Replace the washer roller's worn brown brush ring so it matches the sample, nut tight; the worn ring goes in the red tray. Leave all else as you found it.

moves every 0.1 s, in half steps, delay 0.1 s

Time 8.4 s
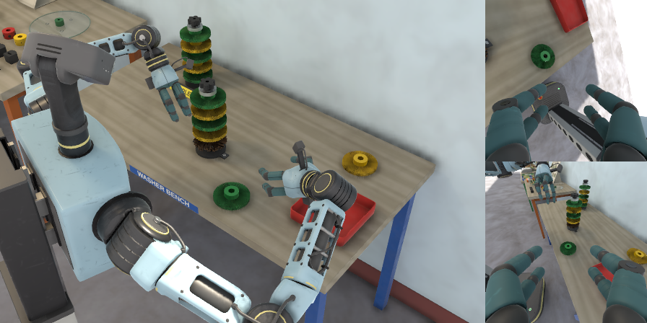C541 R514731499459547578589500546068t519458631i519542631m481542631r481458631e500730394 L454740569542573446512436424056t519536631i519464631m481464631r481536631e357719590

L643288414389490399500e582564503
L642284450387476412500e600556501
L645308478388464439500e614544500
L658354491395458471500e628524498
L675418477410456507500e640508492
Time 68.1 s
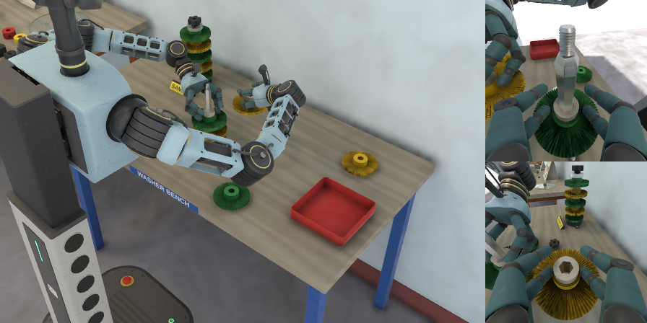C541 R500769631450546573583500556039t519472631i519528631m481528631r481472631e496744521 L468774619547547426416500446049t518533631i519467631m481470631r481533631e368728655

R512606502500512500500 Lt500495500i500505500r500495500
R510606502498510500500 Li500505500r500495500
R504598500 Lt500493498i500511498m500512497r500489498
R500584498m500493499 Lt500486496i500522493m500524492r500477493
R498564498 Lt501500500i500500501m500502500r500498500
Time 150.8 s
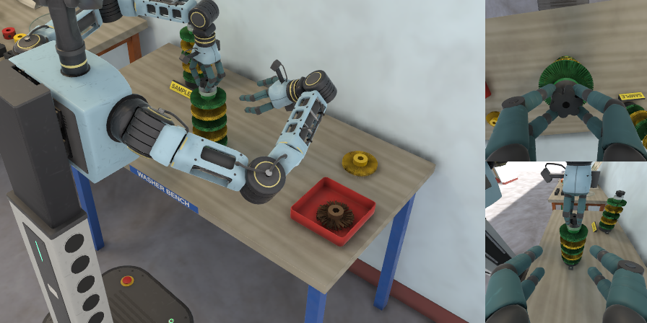C541 R502738585429547552559500581067t519459631i519542631m481542631r481458631e502732494 L468748620500600500451500587022t519516629i519478630m481484629r481522630e395696646

L496496500500650500500
L496496500500652500500t499485494m500525487r500468484e502502498
L496496500500652500500
L496496500500652500500
L496496500500650500500
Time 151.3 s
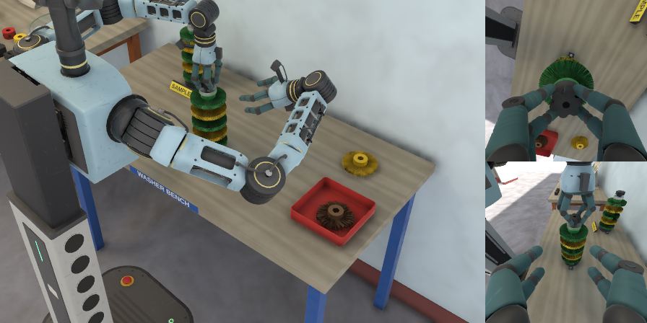C541 R502738585429547552559500581067t519459631i519542631m481542631r481458631e502732494 L468748620500600500547500588023t519516629i519478630m481484629r481522630e395697646

L496496500500650500500e500506500
L496496502500650498500
L496496502500642498500t500489495i500524489m500519491r500475489
L496496502500604500500t500496499i500509498m500507498r500491498
L496496502500560500500t500501500i500499500m500499500r500501500
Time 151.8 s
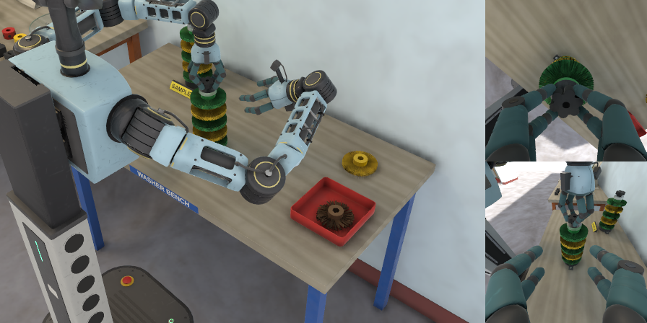C541 R502738585429547552559500581067t519459631i519542631m481542631r481458631e502732494 L468748620500600500600500501023t519517629i519478630m481484629r481522630e396699646

L498496502500524500500t500503500i500497500m500497500r500503500
Lt500505500i500495500m500495500r500504500
L496498500t500511501i500492500m500488501r500508500
Lt500512501m500486501r500508500
L496500500t500507501i500497500m500486501r500503500
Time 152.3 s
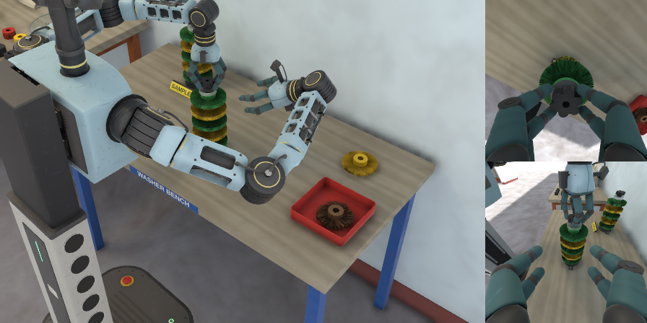C541 R502738585429547552559500581067t519459631i519542631m481542631r481458631e502732494 L468747620500600500599500484038t519525630i519471631m481476630r481528631e396700646

Lm500495500
Li500501500m500500501
hold
L498500498m500502500
hold
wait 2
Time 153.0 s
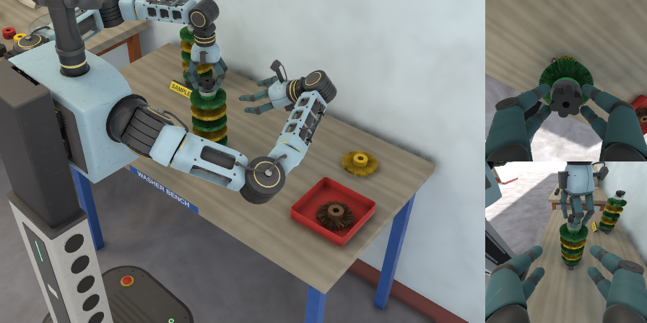C541 R502738585429547552559500581067t519459631i519542631m481542631r481458631e502732494 L468748620500600500599500484044t519530631i519470631m481470631r481530631e396700646

L496500500500452500500e502494498
L496500500500402500500
L496500500500364500500
L496498500500352500500e502492498
L498498500500350500500
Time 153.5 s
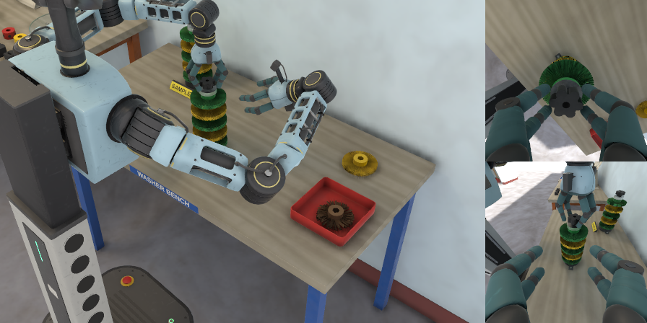C541 R502738585429547552559500581067t519459631i519542631m481542631r481458631e502732494 L468748619500600500588500547044t519530631i519470631m481470631r481530631e396699646

L498498500500350500500e498484498
L498498500500350500500
L496498500500350500500
L496498500500350500500
L496500500500350500500e500490498
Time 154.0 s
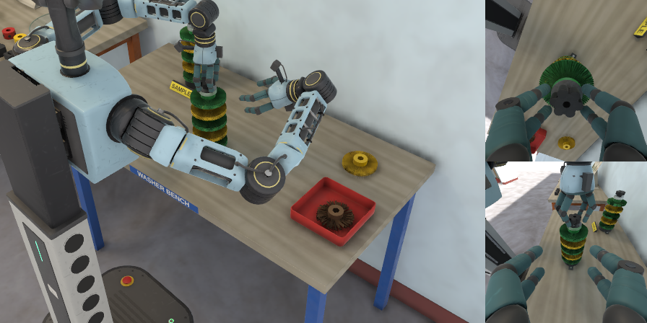C541 R502738585429547552559500581067t519459631i519542631m481542631r481458631e502733494 L468748619500600500509500600044t519530631i519470631m481470631r481530631e396697646

L496500500500350500500
L498498500498350500500
L498498500498350500500
L498498500498350500500e498488498
L496500500500350500500
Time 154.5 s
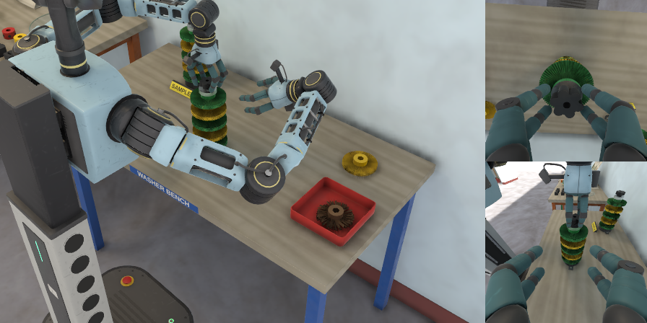C541 R502738585429547552559500581067t519459631i519542631m481542631r481458631e502732494 L468748619500600500415500553044t519530631i519470631m481470631r481530631e395695646

L496500500500350500500
L496500500500350500500
L496498500500350500500e500488496
L496498500500348500500
L498498500500348500500
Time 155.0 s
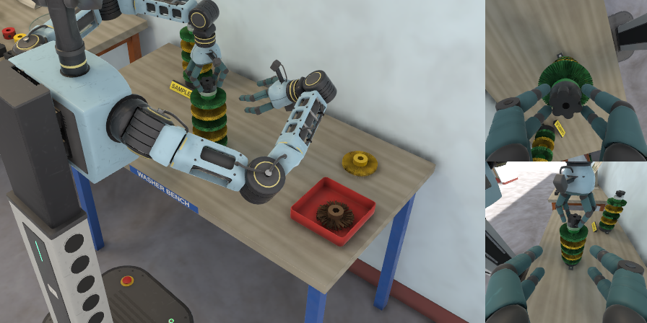C541 R502738585429547552559500581067t519459631i519542631m481542631r481458631e502733494 L468748619500600500420500440044t519530631i519470631m481470631r481530631e395692645

L496498500500350500500e500484496
L498498500500350500500
L496498500500350498500
L496500500500350500500e500484494
L496498500500350500500
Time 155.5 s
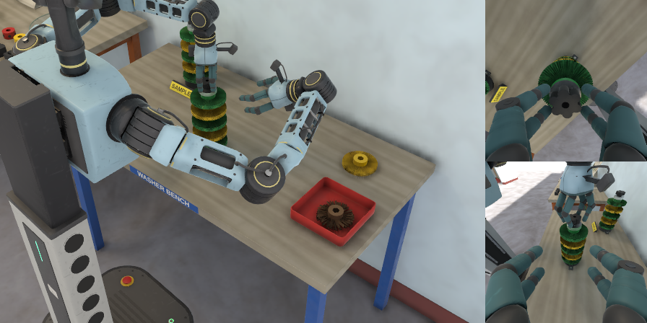C541 R502738585429547552559500581067t519459631i519542631m481542631r481458631e502732494 L468748619500600500507500400044t519530631i519470631m481470631r481530631e395690644

L498498500500358500500t500495500i500506500m500506500r500494500
L498498500500396500500t500498500i500504500m500504500r500496500
L498500500500440500500t500488497i500520495m500519495r500481495
L496500500500476500500t500496500i500505500m500505500r500495500
Lt500497501i500504501m500499501r500496501
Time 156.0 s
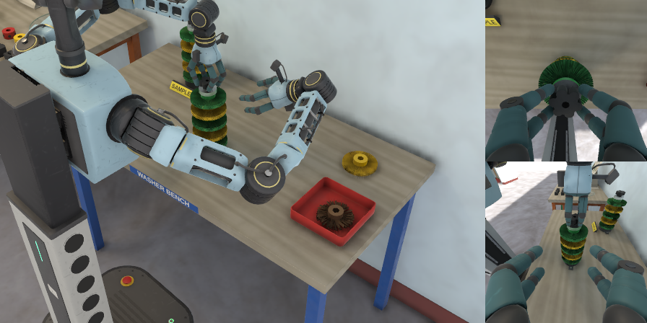C541 R502738585429547552559500581067t519459631i519542631m481542631r481458631e502732494 L468748620500600500576500435027t519523630i519480630m481477630r481520629e395687644

Lt500497500i500505500m500508499r500496500
Lt500484494i500524490m500526490r500477490
Lt499475488i500536478m500540478r500464479
Li500535479m500538479r500467480
L498498500500526500500t499475488i500536478m500539477r500465479e502498498
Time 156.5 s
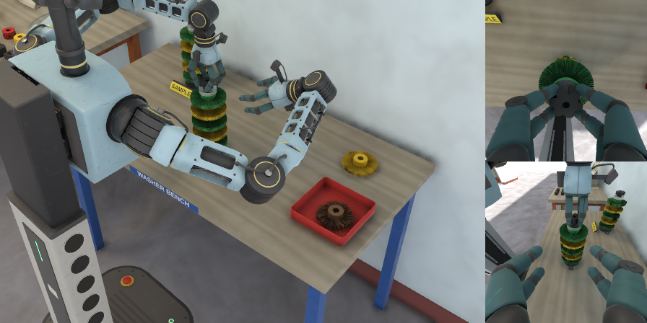C541 R502738585429547552559500581067t519459631i519542631m481542631r481458631e502732494 L468748619500600500577500436022t519521630i519483630m481479630r481517629e395687644

L498498500500574498500t500473487i500538475m500541474r500464476
L498498500500616498500r500464477
L498498500500642498500e502516504
L498498500500648500500m500541474
L498498500500650500500
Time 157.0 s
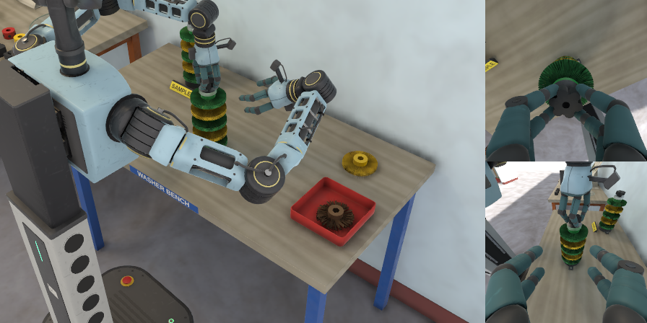C541 R502738585429547552559500581067t519459631i519542631m481542631r481458631e502732494 L467748620500600500523500403022t520521629i519483630m481479630r481516629e395689644

L498498500500652500500e502518504
L498498500500652498500
L498498498500652498500
L498498498500650500500e502514502
L498498498498650500500
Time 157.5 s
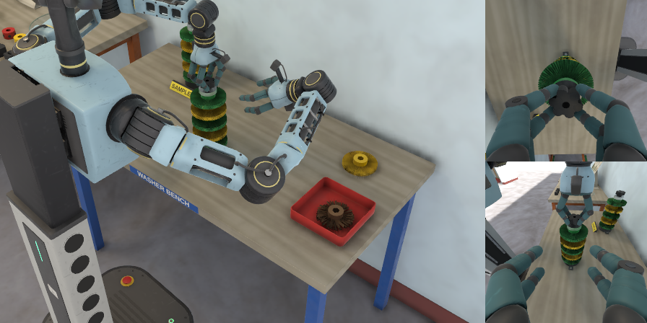C541 R502738586429547552559500581067t519459631i519542631m481542631r481458631e502732494 L467748620500600500423500436022t520521629i519483630m481479630r481516629e395692645

L498498498500650500500e502508500
L498498498500652500500
L498498498500652500500
L498498498500652500500e504512500
L498498498500650500500
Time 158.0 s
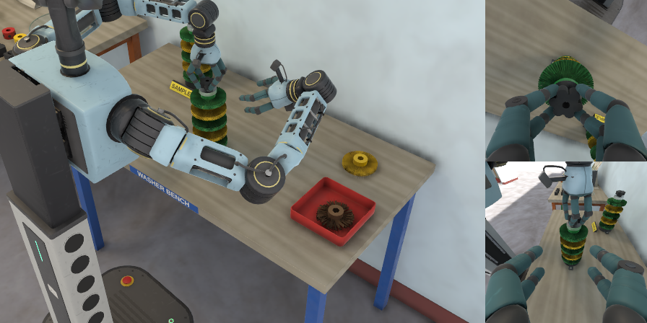C541 R502738586429547552559500581067t519459631i519542631m481542631r481458631e502732494 L468748620500600500413500550022t520521629i519483630m481479630r481516629e395695646

L496498498500650500500
L496498498500650500500e506508498
L496498498500652500500
L496498498500652500500t498473487i501537476
L496498498502652500500
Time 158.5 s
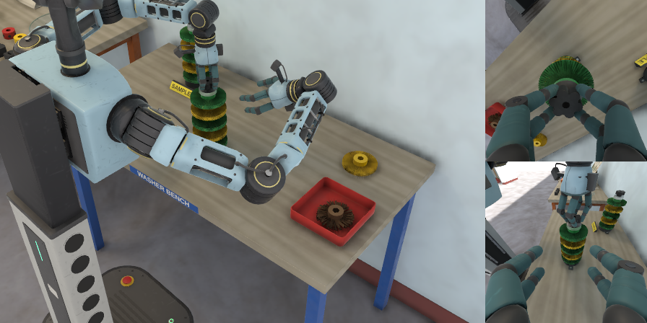C541 R502738586429547552559500581067t519459631i519542631m481542631r481458631e502732494 L468748620500600500494500600022t520521629i519483630m481479630r481516629e395697646

L496498498502650500500e504506498
L496498498500650500500
L496498500500650500500
L496498500500652500500e500506500
L496498500500652498500
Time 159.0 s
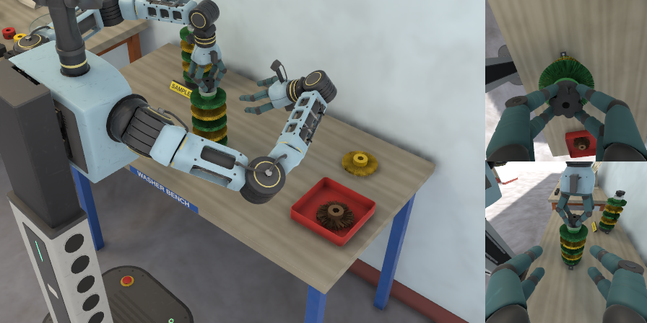C541 R502738585429547552559500581067t519459631i519542631m481542631r481458631e502732494 L468748620500600499586500551022t519521629i519483630m481479630r481516629e396699646

L496498500500626498500t500486495i500521491m500524490r500480491
L496498500500582498500t501500500i500501500m500501500r500501500
L496498500502540500500t500502500i500498500m500498500r500502500
Lt500504500i500496500m500496500r500504500
L498498500t499506500i500490500m500493500r500509500
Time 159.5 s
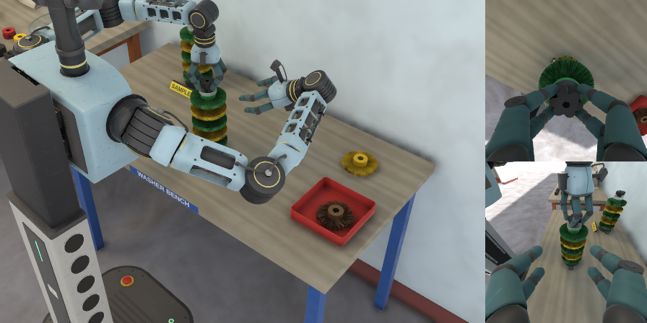C541 R502738585429547552559500581067t519459631i519542631m481542631r481458631e502732494 L468748619500600500599500483027t520524630i519481630m481477631r481519630e396700646

Lt499508501i500488500m500492500r500511501
Lt499505501i500492500m500495500r500509501
Lt500502501i500496501r500505501
L496500500498492498500
L496500500498450500500e498492500
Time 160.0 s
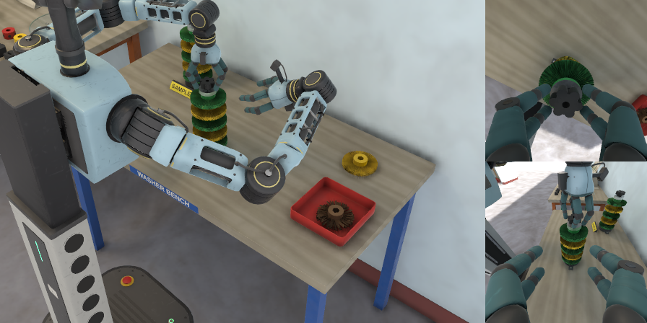C541 R502738585429547552559500581067t519459631i519542631m481542631r481458631e502732494 L468748620500600500598500483044t519531631i519470631m481470631r481530631e396700646

L496500500500404500500
L498498500500368500500
L498498500500354500500
L498498500500350500500e502496498
L496498500500350500500
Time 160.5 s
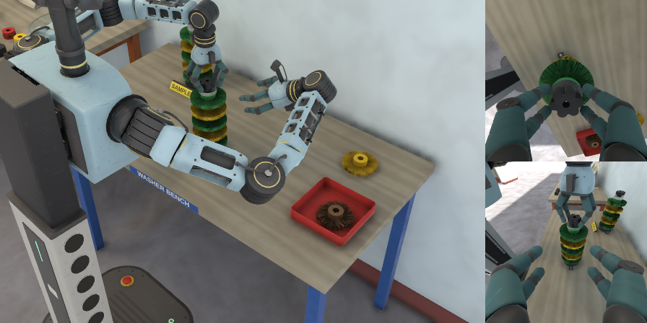C541 R502738585429547552559500581067t519459631i519542631m481542631r481458631e502733494 L468748619500600500583500555044t519530631i519470631m481470630r481530631e396699646

L496498500500350500500e500490498
L496500500500350500500
L498500500500350500500
L498498500500350500500e500492498
L498498500500350500500
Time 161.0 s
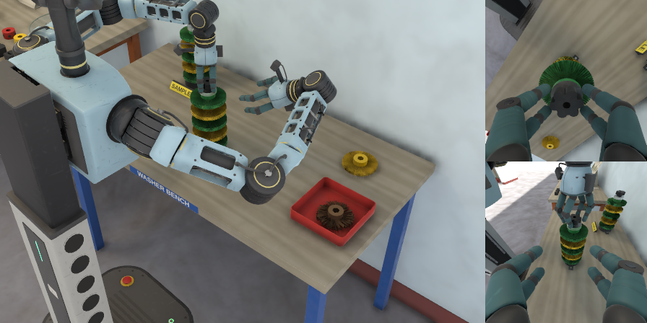C541 R502738585429547552559500581067t519459631i519542631m481542631r481458631e502733494 L468748619500600500489500599044t519530631i519470631m481470630r481530631e396697646

L496498500500348500500e498484498
L496500500498348500500
L496498500498350500500
L496498500500350500500e498490498
L498498500500350500500
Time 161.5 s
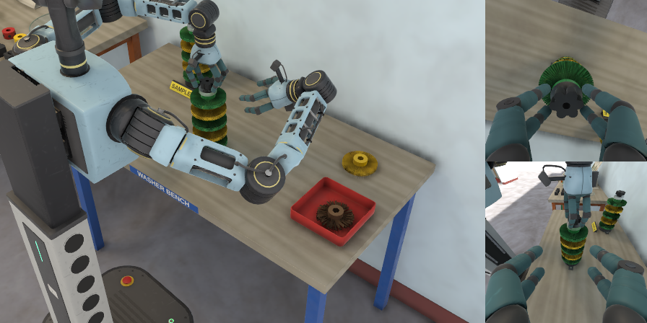C541 R502738585429547552559500581067t519459631i519542631m481542631r481458631e502732494 L468748619500600500406500534044t519530631i519470631m481470630r481530631e395695646

L498498500500350500500
L496500500500350500500e498488498
L496500500500350500500
L496498500500350500500
L496500500500350500500e500486496
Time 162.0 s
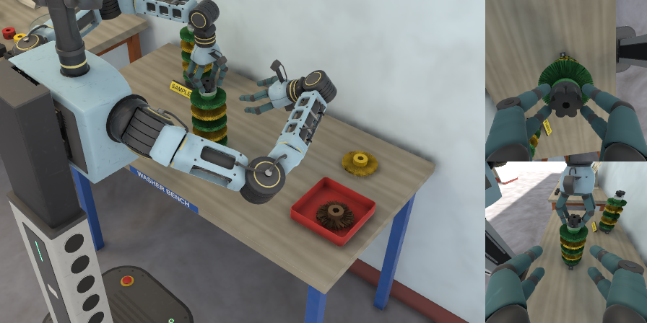C541 R502738585429547552559500581067t519459631i519542631m481542631r481458631e502732494 L468748619500600500427500432044t519530631i519470631m481470630r481530631e395692645

L498498500500350498500
L498498500500350500500
L496498500500350500500e500484494
L496500500500350500500
L496500500502356500500t500494500i500506500m500505501r500494500
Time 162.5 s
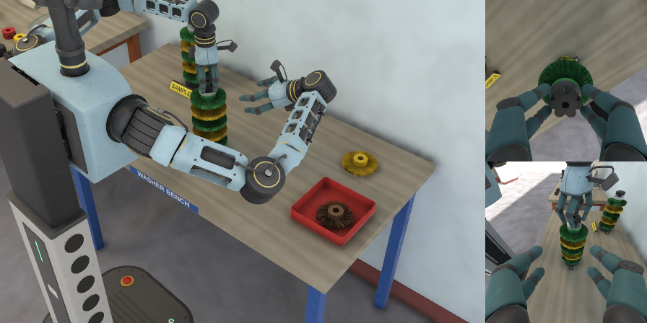C541 R502738585429547552559500581067t519459631i519542631m481542631r481458631e502732494 L468748619500600500528500404044t519530631i519470631m481470630r481530631e395690644

L496498500500394500500t500497500i500505499m500504500r500496500
L498498500500440500500t500487497i500520494m500519495r500480495
L498498500500476500500t500495500i500505500m500505500r500495500
Lt500496501i500498501m500503501r500501501
Lt500498502m500501502r500502501
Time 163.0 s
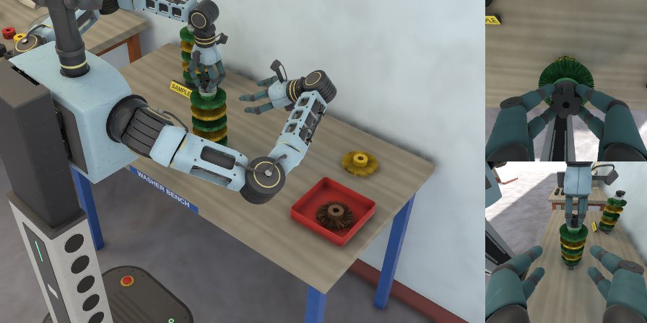C541 R502738586429547552559500581067t519459631i519542631m481542631r481458631e502733494 L468748620500600500577500436029t519521630i519476631m481480630r481523631e395688644

Lt500490497i500518494m500515495r500482494
Lt500479490i500536483m500532484r500465483
Lt500479489i500537481m500532482r500464481
L498498500500528498500t499484492i500534484m500528485r500466483e500498500
L498498500500574498500t499486493i500533484m500526486r500467483
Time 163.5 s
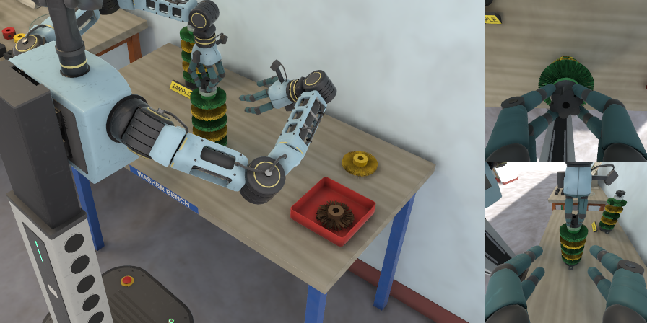C541 R502738586429547552559500581067t519459631i519542631m481542631r481458631e502733494 L468748619500600500576500436021t519515629i519477630m481485629r481521630e395688644

L498498500500618498500t499487494m500525487r500468484
L498498500500640500500i500532485m500524487e502516504
L498498500500648500500
L498498500500650500500t500488495
L498498500500652500500e502514502
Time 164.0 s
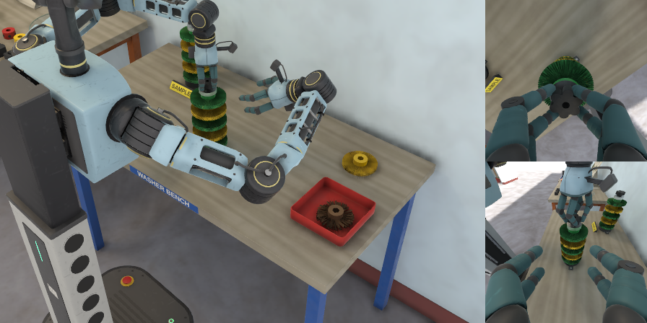C541 R502738585429547552559500581067t519459631i519542631m481542631r481458631e502732494 L468748620500600500500500400021t519515628i519477630m481485629r481521630e395690644

L498498500500652500500
L498498500500650500500
L498498500500650500500e502514502
L498498498500650500500
L498498498500652500500
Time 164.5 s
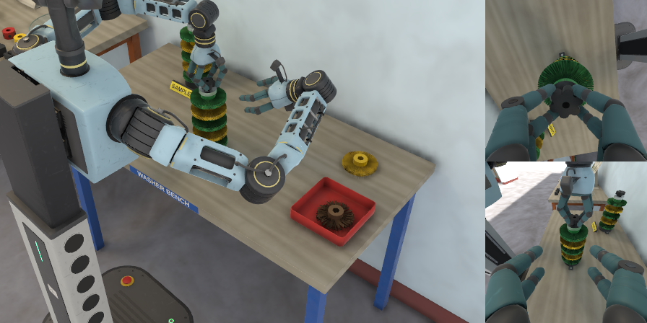C541 R502738586429547552559500581067t519459631i519542631m481542631r481458631e502732494 L468748620500600500411500455021t519515628i519477630m481485629r481521630e395693645

L498498498500652500500e502512500
L498498498500650500500
L498498498500650498500
L498498498500650498500e504510500
L496498498500652500500
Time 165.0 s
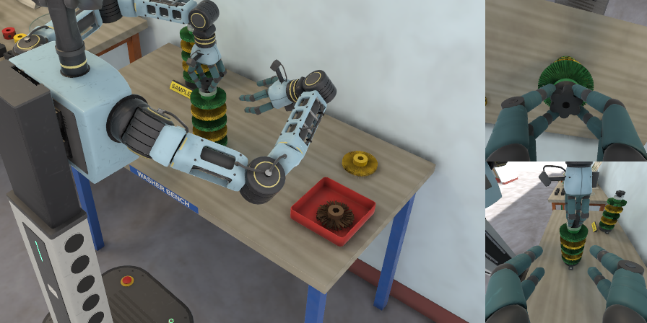C541 R502738586429547552559500581067t519459631i519542631m481542631r481458631e502733494 L468748620500600500426500568021t519515628i519477630m481485629r481521630e395696646

L496498498500652500500
L496498498500652500500e502508500
L496498498500650498500
L496498498500650498500
L496498498500650500500e500508500
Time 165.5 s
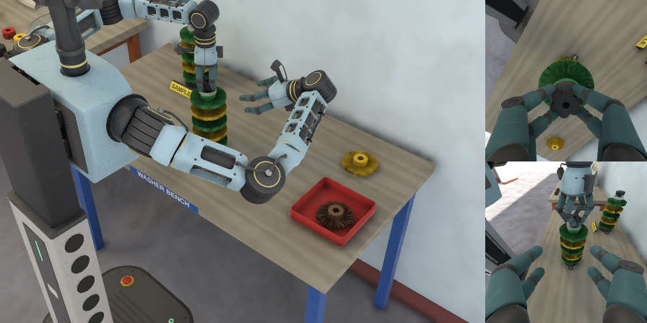C541 R502738585429547552559500581067t519459631i519542631m481542631r481458631e502732494 L468749620500600500527500596021t519515628i519477630m481485629r481521630e396698646

L496498500500652500500
L496498500500652500500
L496498500500650498500e502506500
L496498500500650498500
L496498500500626498500t500494498i500517494m500512495r500482494
